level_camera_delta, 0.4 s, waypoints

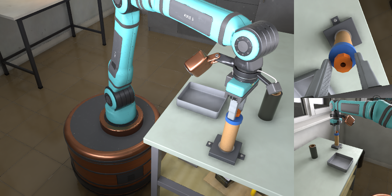R 259 510 579, 0 100 0, -66 0 -75, 39. Camera 686, 0 62 78, 100 1 0

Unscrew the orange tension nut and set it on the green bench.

R499500500500498500479
